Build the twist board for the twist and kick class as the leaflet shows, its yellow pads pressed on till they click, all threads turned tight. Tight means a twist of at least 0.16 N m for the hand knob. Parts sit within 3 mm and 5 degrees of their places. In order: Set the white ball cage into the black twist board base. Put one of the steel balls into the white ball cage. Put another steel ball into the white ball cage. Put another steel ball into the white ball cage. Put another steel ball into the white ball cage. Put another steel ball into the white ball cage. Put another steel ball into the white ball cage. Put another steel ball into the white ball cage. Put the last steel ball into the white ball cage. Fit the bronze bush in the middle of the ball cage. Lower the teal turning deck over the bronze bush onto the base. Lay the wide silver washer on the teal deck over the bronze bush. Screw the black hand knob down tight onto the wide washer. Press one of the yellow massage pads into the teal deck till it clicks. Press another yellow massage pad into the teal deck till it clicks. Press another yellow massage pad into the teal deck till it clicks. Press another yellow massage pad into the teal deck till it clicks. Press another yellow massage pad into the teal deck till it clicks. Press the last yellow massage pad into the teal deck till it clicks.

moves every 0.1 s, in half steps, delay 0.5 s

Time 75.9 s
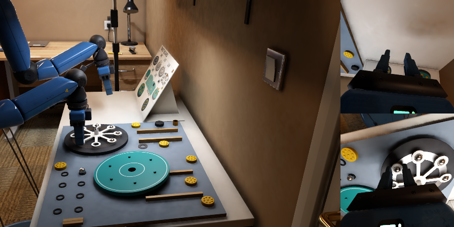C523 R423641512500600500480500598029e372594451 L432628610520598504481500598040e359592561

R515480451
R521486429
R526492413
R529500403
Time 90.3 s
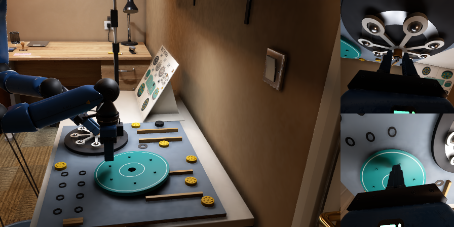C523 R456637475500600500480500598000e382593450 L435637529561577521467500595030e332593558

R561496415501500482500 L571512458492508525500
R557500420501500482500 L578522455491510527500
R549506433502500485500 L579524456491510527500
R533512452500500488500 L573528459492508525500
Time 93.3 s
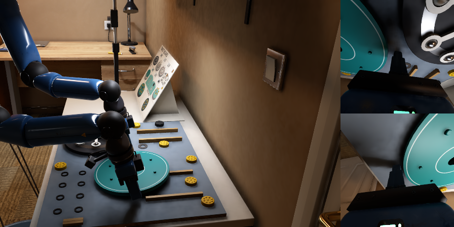C523 R482645439527596505480501598000e387592442 L468646507527596504480502598000e378587536

R483466529 L491460507
R467452548 L476446525
R454450566503498502500 L463444543496502500500
R444456579504500505500 L453450556
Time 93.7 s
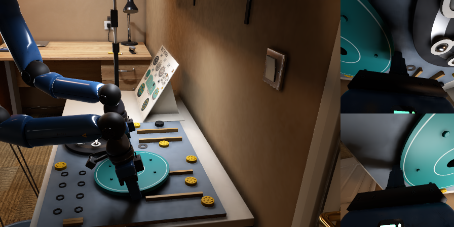C523 R482646441527596504481502598000e386592443 L469647504527596505480501598000e380586534

R440466586 L449460563497502501500
R439472587504498505500 L450468566496502502500
R439474587504498505500 L450472566496502502500
R438478589 L447474566497504501500
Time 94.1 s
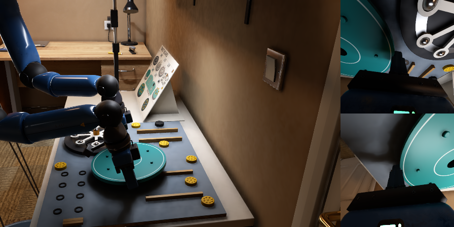C523 R479640445527596502481503598000e383593444 L466641508526596506480499598000e377587536

R437478591505500503500 L445474565497504501500
R436478590504500505500 L444474567496502502500
R437482591 L446478568496502502500
R438486589504498505500 L447486566496502502500
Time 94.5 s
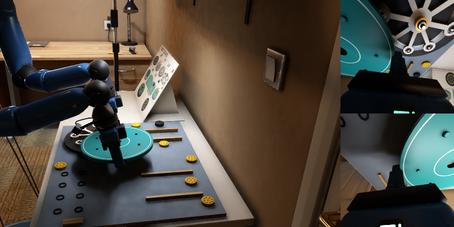C523 R467632461525597502482503598000e376594446 L455633524524597506481499598000e366592543

R443496585 L450496561
R451506576505500503500 L458506552497502501500
R462516557 L468516535
R478524538 L482524515497502501500
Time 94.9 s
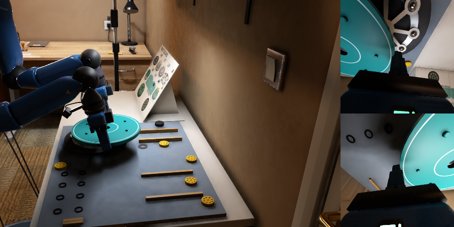C523 R453627480522597501483503599000e371594446 L441628543522597505482499598000e354594549

R489528523 L493528500
R495526516506498501500 L500526493
R497516512 L502518489
R497504512
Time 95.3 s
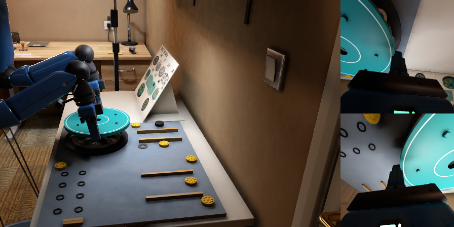C523 R443628493520598500484503599000e369594447 L432628556520598505483499599000e344594550

hold
L502496489
hold
R500496512 L502500489
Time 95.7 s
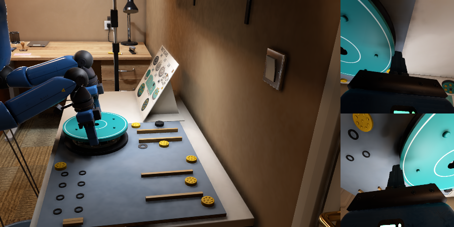C523 R440635496520598501485502599000e368594446 L429635560519598505483498599000e340594549

R501500514504496498500 L503504490495500497500
R503502515 L503508490
R501504514 L502508489495500497500
R499502513 L500506488
R497502512
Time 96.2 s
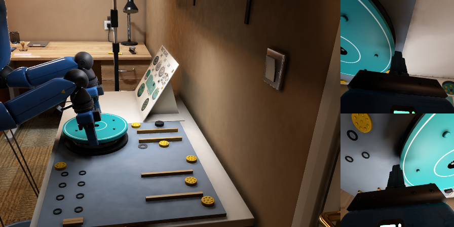C523 R440636497519598501485502599000e368594446 L429635560519598505483498599000e340594549

hold
hold
R497498512 L502498489
R497496512505498503500 L502494489497502501500
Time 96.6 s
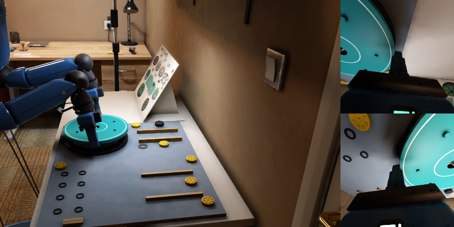C523 R440637497521598501484503599000e368594446 L429637560521598505483499598000e339594549

R497494512
R498494511 L503496488496502500500
R497498510 L501500487
R497502512 L500502488
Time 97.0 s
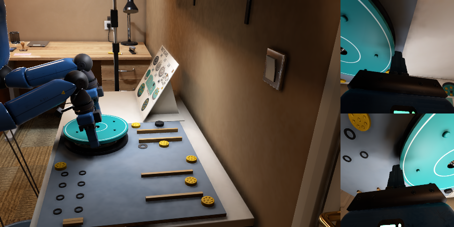C523 R440637497521598501484503599000e368594446 L429637560521598505483499598000e339594549

R497502512
L502504489
hold
hold
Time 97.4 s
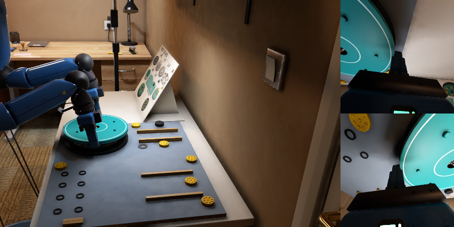C523 R440637497520598501484502599000e368594446 L429637560519598505483498599000e339594549

hold
hold
R498500511 L501502487
R500506512504498498500 L503508488
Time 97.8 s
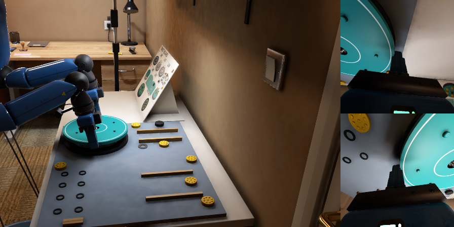C523 R440638497519598501484502599000e368594446 L429638560519598505483499599000e339594549

R500508512 L503510488498500496500
R498508511 L502508489
R500502504 L499504497495502497500
R500500496 L498500508
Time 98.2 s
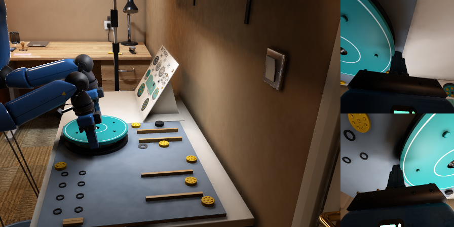C523 R440638497519598501484502599000e368594446 L429638560519598505483499599000e339594549

R504488486503498499500 L496488514
R504474481 L497476517
R504472486 L497472512
R500478493 L498476508
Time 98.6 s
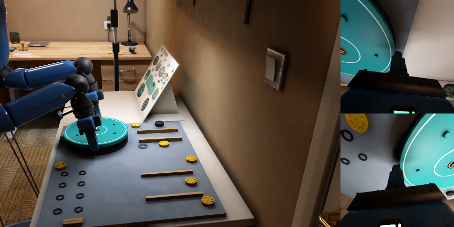C523 R440640497521598501484503599000e367594445 L429640560521598506483498598000e338594549

R499486497
L500496500
hold
hold
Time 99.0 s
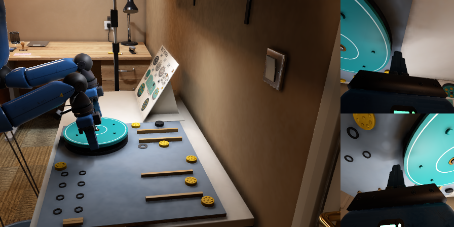C523 R441637494521598503483501599000e366594444 L429637563521598503484501599000e338594549

R507490504500494500540 L507492504500500500540
R513482510499488502540 L518484513500500500540
R524484519498478503540 L539492528500498500540
R536490526497468505540 L561504543501498503540
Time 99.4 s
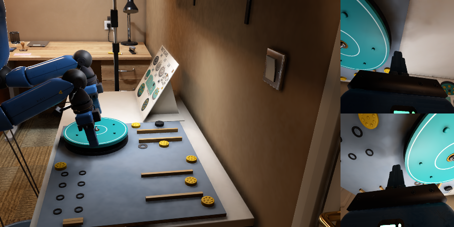C523 R441634493521598503483501599000e366594444 L428635563521598503484501599000e339594549

R543496530494464506540 L575514554501498503537
R544500531494464506537 L578520557
R540500531495464504500 L560516544500498500500
R539500528495464504500 L536508526
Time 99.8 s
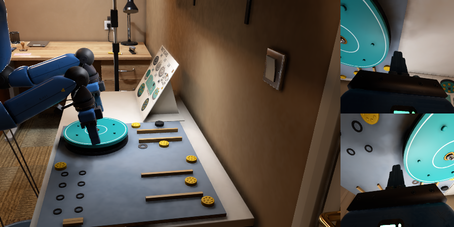C523 R443632495520598504476501597000e368594446 L431633565522598503483501599006e341594549

R538502527497464505500 L516502512
R539502528497464505500
R541502529495462504500
R541504529495462504500
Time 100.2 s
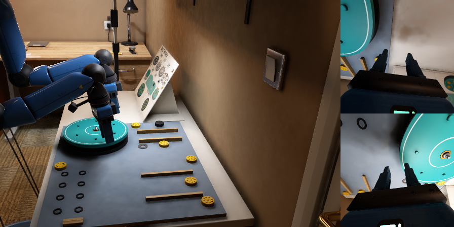C523 R452631501514599505451503587046e378593453 L447636577520598503482500598050e358593553

R539506528495464504500
R539506528495464504500
R541510529497464505500
R541514529497464505500
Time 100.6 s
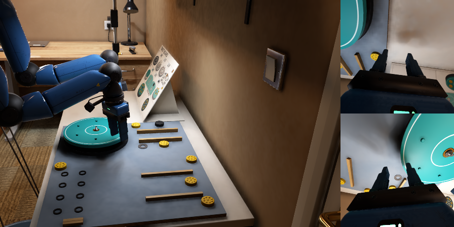C523 R461632507509599505428503570047e389590460 L450637579520598503481500598050e363592555

R539522528495464504500
R537530524495466504500
R525534517498478503500
R514530508500490500500
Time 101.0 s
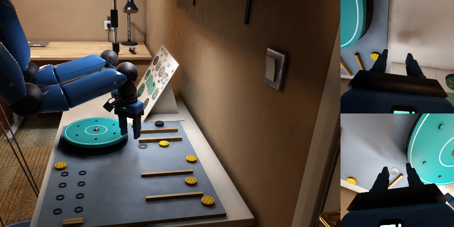C523 R469633513505600503413503549047e400584467 L451637579520598503481500598050e363592555

R503518502500496500500
hold
hold
hold
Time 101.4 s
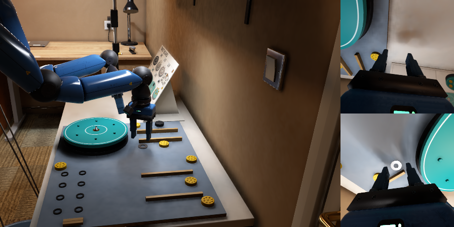C523 R478639519499600500402499522047e411576474 L451637579520598503481500598050e363592555

R500506500
R500512500499500497500
R499516502
R499518502
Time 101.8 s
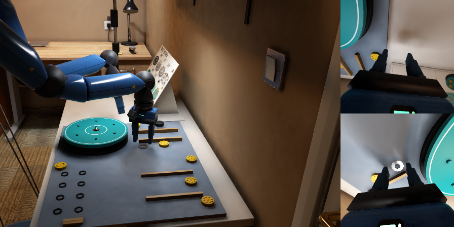C523 R479643520499600500402499519047e414573476 L450637579520598503481500598050e363592555

R499518502
R499514502501500498500
R500508500
hold
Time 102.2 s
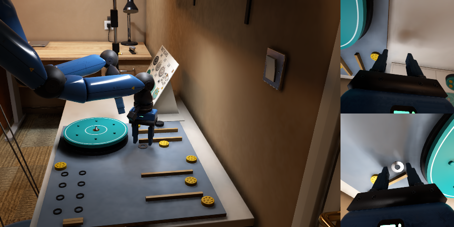C523 R479645520500600500402500519047e414573476 L451637579520598503481500598050e363592555

hold
R498502499500500500460
R498502499500500500460
R498502499500500500460 L500500500
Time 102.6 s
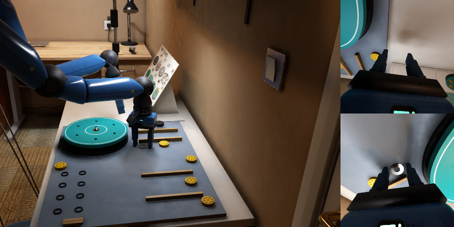C523 R479648521501600500402501519047e414573477 L450637579520598503481500598050e363592555

R501502498500500500460
R503502499500500500490
R500502500500500500490
R500494500501500498490
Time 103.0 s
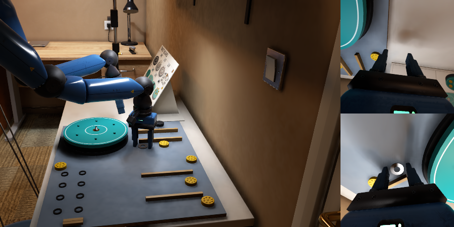C523 R479648521501600500402501519047e414573477 L450637579520598503481500598050e363592555

R500480500
R495460501500502500500
R482440503499506502500
R459436506499512502500
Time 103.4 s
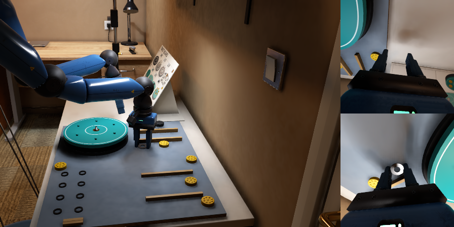C523 R479648520500600500402500519034e414573477 L450637579520598503481500598050e363592555

R433444512500522500500
R413454514500528500500
R400464516499532502500
R395474517498536503500
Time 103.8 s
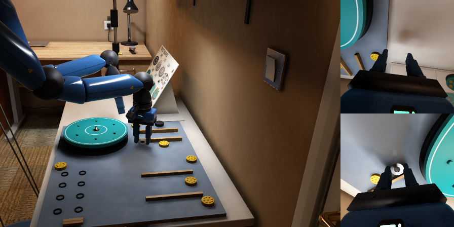C523 R478642521501600500402501520034e412574476 L451637579520598503481500598050e363592555

R392482518501536503500
R399494517501532503500
R415506515501528503500
R440516511499522502500
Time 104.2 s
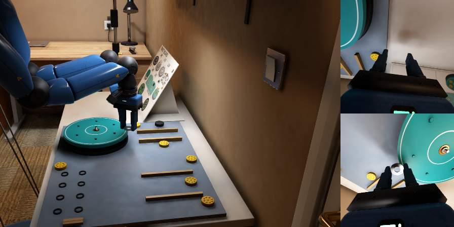C523 R463630523501600500407501537034e402581473 L450637579520598503481500598050e363592555

R466524506499512502500
R486520504
R496510500
hold
